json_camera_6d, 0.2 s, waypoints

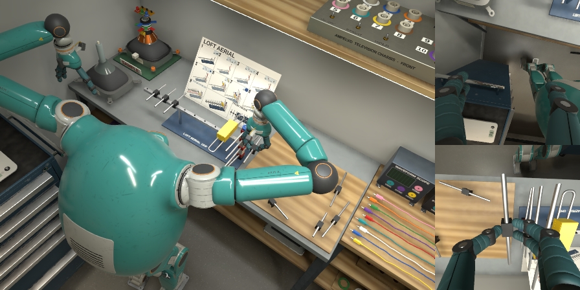R 137 5 1256, -7 62 78, -85 -45 28, 15, tips 0 -17 145, 12 15 147, -12 16 146. L -507 -222 1222, -6 62 78, 89 39 -24, 126, tips 0 75 145, 12 -74 147, -12 -74 147. Base. Camera 1186, 6 -62 -78
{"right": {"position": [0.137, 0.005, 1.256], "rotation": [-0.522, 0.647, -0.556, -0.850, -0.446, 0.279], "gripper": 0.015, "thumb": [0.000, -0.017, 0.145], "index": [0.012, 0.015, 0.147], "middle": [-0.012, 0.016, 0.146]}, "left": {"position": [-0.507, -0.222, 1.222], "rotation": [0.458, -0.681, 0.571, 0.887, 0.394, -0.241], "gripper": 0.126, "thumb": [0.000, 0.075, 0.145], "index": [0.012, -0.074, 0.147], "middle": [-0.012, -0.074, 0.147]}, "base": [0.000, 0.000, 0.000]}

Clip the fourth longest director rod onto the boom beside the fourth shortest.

{"right": {"position": [0.121, -0.025, 1.245], "rotation": [-0.522, 0.647, -0.555, -0.850, -0.446, 0.280], "gripper": 0.000, "thumb": [0.000, -0.005, 0.140], "index": [0.012, 0.007, 0.144], "middle": [-0.012, 0.007, 0.143]}, "left": {"position": [-0.507, -0.222, 1.223], "rotation": [0.458, -0.681, 0.571, 0.887, 0.394, -0.242], "gripper": 0.126, "thumb": [0.000, 0.075, 0.145], "index": [0.012, -0.074, 0.147], "middle": [-0.012, -0.074, 0.147]}, "base": [0.000, 0.000, 0.000]}
